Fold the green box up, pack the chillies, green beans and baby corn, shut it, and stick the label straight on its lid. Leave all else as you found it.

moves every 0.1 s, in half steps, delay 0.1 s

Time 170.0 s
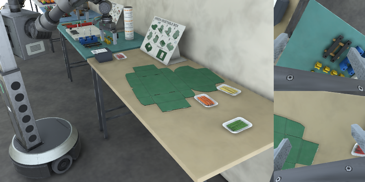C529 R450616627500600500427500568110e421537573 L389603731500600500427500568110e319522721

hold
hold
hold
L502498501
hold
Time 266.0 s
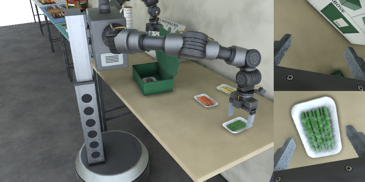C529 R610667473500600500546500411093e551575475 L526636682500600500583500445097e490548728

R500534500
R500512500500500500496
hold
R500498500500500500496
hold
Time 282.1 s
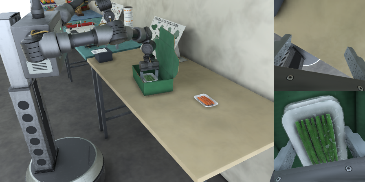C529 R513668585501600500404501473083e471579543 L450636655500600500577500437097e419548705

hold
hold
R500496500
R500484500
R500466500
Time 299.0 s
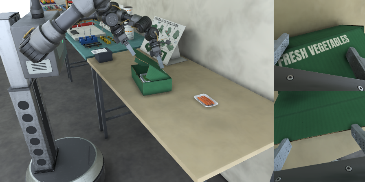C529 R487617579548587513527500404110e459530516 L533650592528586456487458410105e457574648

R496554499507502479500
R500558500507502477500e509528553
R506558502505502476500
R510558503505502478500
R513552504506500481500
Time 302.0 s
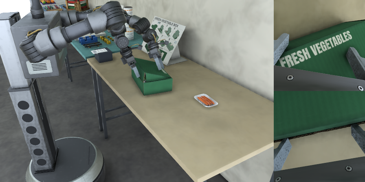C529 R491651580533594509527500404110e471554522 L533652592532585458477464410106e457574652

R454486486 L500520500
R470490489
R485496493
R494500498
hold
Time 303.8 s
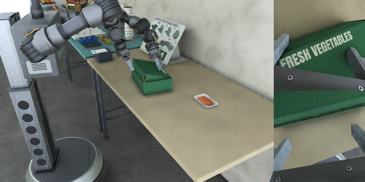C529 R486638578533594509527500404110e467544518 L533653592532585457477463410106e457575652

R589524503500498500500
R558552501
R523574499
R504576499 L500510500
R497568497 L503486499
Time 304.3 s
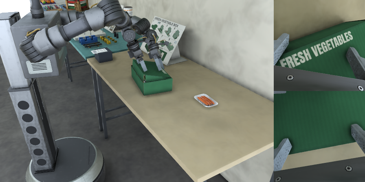C529 R503643579533594510528500404110e470550518 L533653593532585458477464410105e457575651

R499554497 L505456504500498500460
R498532499 L497426522496492499460e485444533
R498510499 L483416547492484500460
R496488499 L465422571485476502460
R501464498499500502460 L454432586480472502467
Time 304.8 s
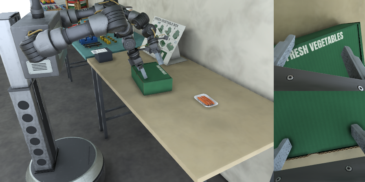C529 R503652578534594510528500404110e473557519 L532643596534584459481463409078e455566656

R515440486503502503460e487456473 L446438592478470504500
R528432469505504504460 L442438591479470502500
R549452442510506503500 L440440590479470502500
R567478427513506504460 L440444590479470502500
R579498414515506507460 L434456591475468505500
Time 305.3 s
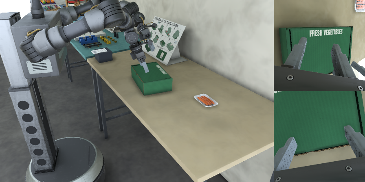C529 R507641573532594512526503404081e471550511 L520627618544577454504448415045e441560687

R581500416515506507460 L427470586474468504500e403508608
R578498417515508507460 L416486583472466504500
R574496418515508505460 L409498578472466504500
R577498415515508505471 L403508577469466505500
R577500415515506505500 L405512571469468505500
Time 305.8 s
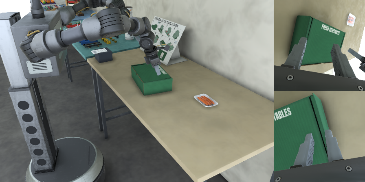C529 R526640553528594522520516403015e471556491 L501621638555569452527431432045e417563713

R579500416515506507500 L404516573467470504500
R578498417515506507500 L405518575467470504500
R578496417515508505500 L407518578465470504500
R578498417513508504500 L409520578465470504500
R572500422513508504500 L412520581463470503500
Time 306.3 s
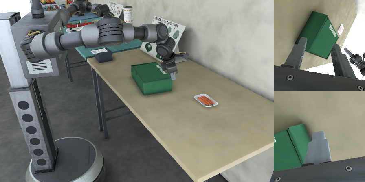C529 R545640533524592532514529405000e471563484 L479624656566558451544418462045e385577730

R566500430511506504500 L414520582463472503500
R550498446510504503500 L416520583463474503500
R533496466506504502500 L421520578467476504500e357540481
R518498483 L436516566472480504500
L455510545480484502500
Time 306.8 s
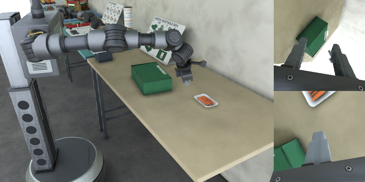C529 R558640518523589539508538408000e475572493 L458629676575545453551414499045e347588731

L476506524489492501500
R501502498500500500500
R501502498
hold
hold
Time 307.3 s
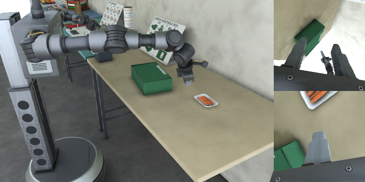C529 R559640517523589539508539408000e475573494 L452630682578541454551415510045e337591729

hold
hold
R498498499
hold
hold
hold
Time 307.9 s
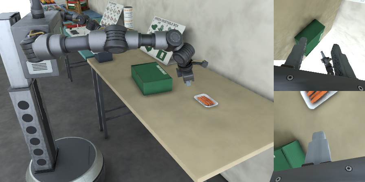C529 R559639517523589539508539408000e475572494 L452630682578542454551415510045e337591729

hold
B496500504
B484500517
B468499535
R491492503 L487496502 B454498551
R487486507 B446497560
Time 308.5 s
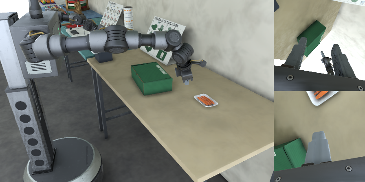C529 R557641525521589541512539409000e472572498 L443631685580542457552415512045e324591727

B445497559
L501498498500498500500 B451498552
B463499538
B479499522
R507506498 L508504500
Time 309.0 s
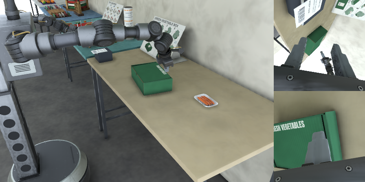C529 R535639559513589544529538412000e459572516 L392630693587541474547415522045e269591711

R507508498 L510504501
hold
hold
hold
hold
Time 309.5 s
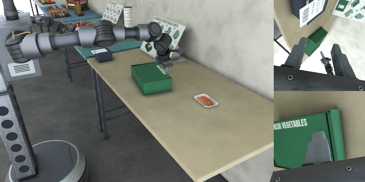C529 R534640560512589544530539413000e459572517 L390630694587542475547415523045e266591710

hold
hold
hold
hold
L498502499
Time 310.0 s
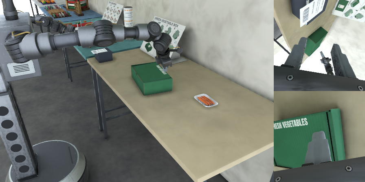C529 R534640561512589544530539413000e459572517 L390630694587542475547415523045e266591710

L503516499
L507536498
L512556495
L516566495
L528562492
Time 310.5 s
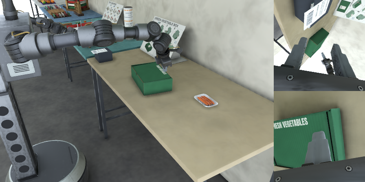C529 R534640561513589544530539413000e459572517 L391636693588542475547415523045e269591712

L537552489
L542540488
L536530490
L523516493
hold
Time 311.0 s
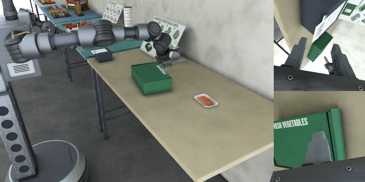C529 R534640561513589544530539413000e459572517 L399648691588542475547415523045e283589718

hold
hold
hold
L514504496
L527510494
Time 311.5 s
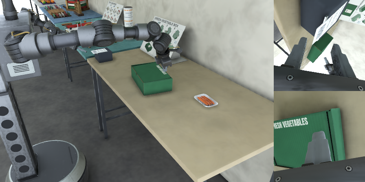C529 R534640561513589544530539413000e459572517 L400649690588542475547415523045e285589719

L539514489
L541516490e553506512
L542514488e551508512
L535514490e543508509
L523508493
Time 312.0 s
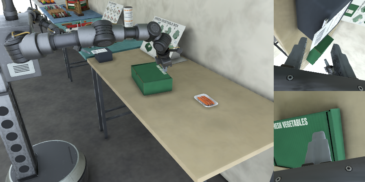C529 R534640561513589544530539413000e459572517 L408652688587542475547415523045e296590722

hold
hold
L497498501500500500460
L498498499500500500460
L500500500500500500460
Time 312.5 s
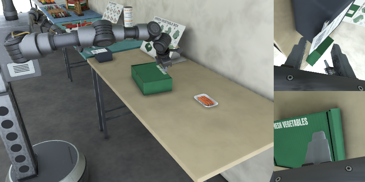C529 R534640561513589544530539413000e459572517 L411653687588542475547415523045e300591723

L500500500500500500464
hold
hold
hold
hold
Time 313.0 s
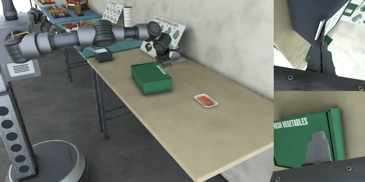C529 R534640560513589544530539413000e459572517 L412651687588541475546414523000e299590723

hold
hold
L492496500
L487482500
L483466501
L482454503
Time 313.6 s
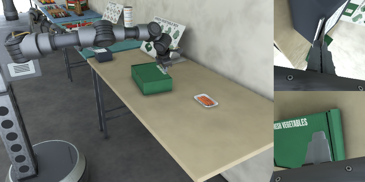C529 R534640561512589544530539413000e459572517 L411650688588541475547415523000e298590722

L484448503
L486442504
L486436504
L484436503
L484442503
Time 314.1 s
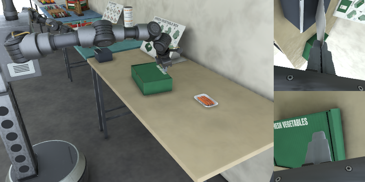C529 R534640561512589544530539413000e459572517 L407636689588542475547415523000e288588720

L488454505
L493472502
L497488501
hold
hold
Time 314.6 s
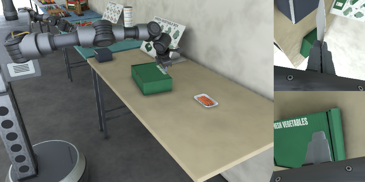C529 R534640561513589544530539413000e459572517 L404628689588542475547415523000e283587718

L512494487
L527486473500502500500
L548472452499502502500
L565464439499502502500
L578456426499504502500
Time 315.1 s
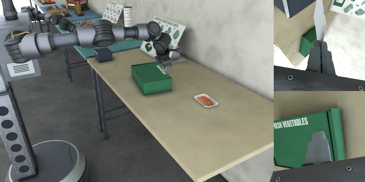C529 R534639561513589544530539413000e459572517 L410625683587542474548415523000e289586720

L581454422499504502500e627458516
L581452421499504504500
L581452421
L582454419499502504500
L582458419499502502500e633444476
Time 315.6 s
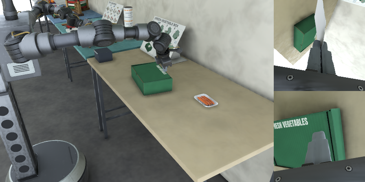C529 R534640561513589544530539413000e459572517 L430614665585544472550417522000e318576724

L585466415499504502500e632448468
L585476415499504504500e628454458
L584488413499504504500e624466451
L584496413499504504500e620472443
L584502411e616482438
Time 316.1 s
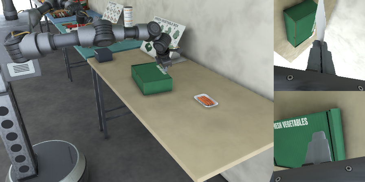C529 R534640561513589544530539413000e459572517 L450608644583546469554418521000e349565715

L584504411499504502500e609488433
L584508411499504502500e604496428
L584508413499504504500e595500425
L586510414e590502419
L585516415497502501500e584510417
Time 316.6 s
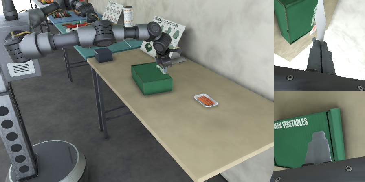C529 R534640561513589544530539413000e459572517 L471610623581548466556420520000e376562699

L585522415497504501500
L584526419499504504500
L586530418499504504500
L588532420e564530401
L586536420499504502500e560534395
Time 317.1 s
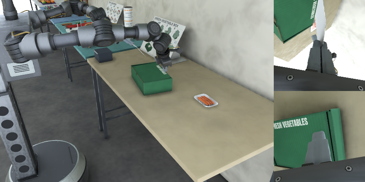C529 R534640561513589544530539413000e459572517 L491616602578550463559422520000e395566677

L585536422499504502500e553536391
L583538423499504504500e546544385
L576540431e538548386
L555552452499502502500e526548410
R499498504 L529564473
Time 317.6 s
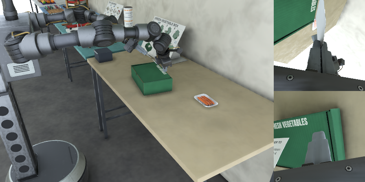C529 R534640561513589544530539413000e459572517 L511625584576552460562424519000e407576650

R494500519 L502568492
R488502540 L482564497
R479504567 L473558498
R473504586 L472554495
R469506599500498500500 L475550494
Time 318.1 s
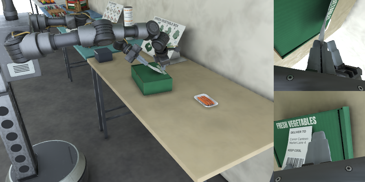C529 R532640569513589544530539413000e458572520 L510639581576551460562424518000e409586645

R470510595 L480544496
R477520574 L489528496
R486528544
R494522519
hold
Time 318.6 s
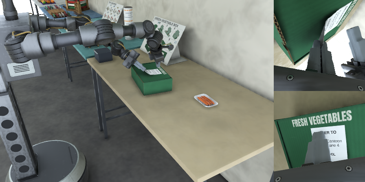C529 R526645587512589544531538413000e457574530 L506647580576551460562424518000e408592647

hold
hold
R500514500
R500528500
R500538500
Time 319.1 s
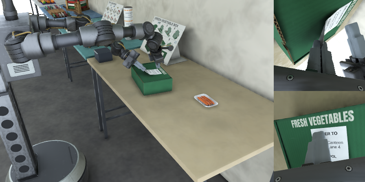C529 R526647587512589544531539413000e457576531 L506647580576551460562423518000e408591647

R500532500
R498520499
hold
hold
R500506500 L500500500498500499512
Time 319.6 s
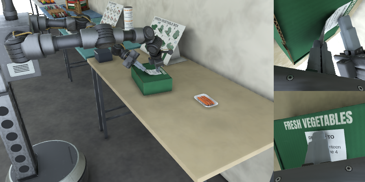C529 R526651587512589544531539413000e457579531 L506647580576551460562423518000e408591647

hold
hold
hold
L497500501
L483492507
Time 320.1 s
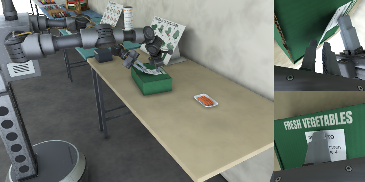C529 R526651587512589544531539413000e457579531 L506647580576551460561423519012e408592647

L467484513500500500518e492472539
L450474518e490464551
L442470518e484464558
Re499502502 L427464519e479464567
L419454523
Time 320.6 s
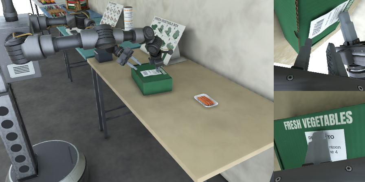C529 R526651587512589544531539413000e457580531 L496642583576551460561423519030e406587656

L421462519
L438468516
L468482509
L489494503
hold
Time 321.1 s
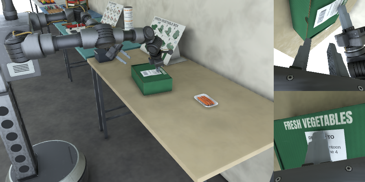C529 R526651587513589544531539413000e457579531 L482634587576551460561423519030e401579669

hold
hold
hold
L502502501
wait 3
R490492497500500500500
R481480494501500498500
R460478488502502494500
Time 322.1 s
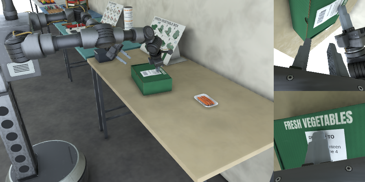C529 R525651587512589544531539413000e457579530 L482634587576551460562423519030e401579669

R449488482503502490500
R456508486503502490500
R477526493
R492528500
R497510501
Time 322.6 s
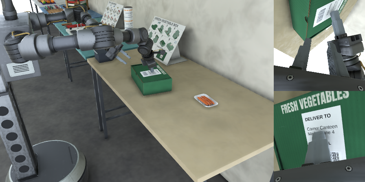C529 R517651584518587545532538413000e459575511 L482634586576551460561423519030e401579669

R490490499501500498500
R478476495501500496500
R460478488503500490500
R445490483504502487500
R454514486
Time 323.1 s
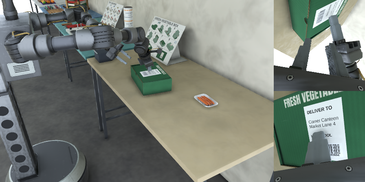C529 R512648583522586546533538414000e459573505 L482634587576551460562423519030e401579669

R475528492
R494528500502500501500
R499512502
R499488502500500500500
R499468497500500500540
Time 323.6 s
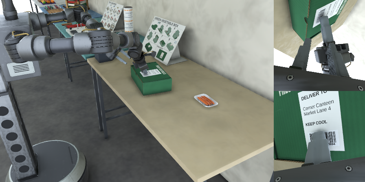C529 R507651581526584548534538414000e459575497 L482634586576551460561423519030e401579669

R499446477e491462474
R496434451500500500500
R494434425
R491442414
R492452412
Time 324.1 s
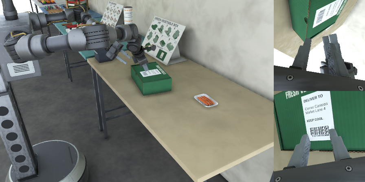C529 R507639571526584547534538414040e456568489 L482634587576551460561423519030e401579669

R492454418
R493464435
R496472453
R498486474
hold
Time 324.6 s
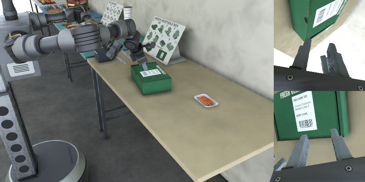C529 R505630555526584547534538414040e450564473 L482634586576551460561423519030e401579669

hold
hold
hold
hold
hold
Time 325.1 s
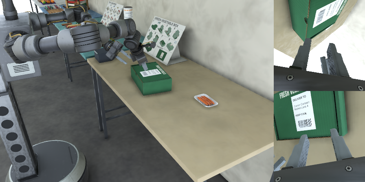C529 R505629554526584547534538414040e450563472 L482634587576551460561423519030e401579669

hold
L500500500
hold
hold
hold
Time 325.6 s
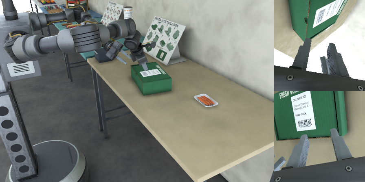C529 R505630554526584547534538414040e450563472 L482634587576551460561423519030e401579669

done
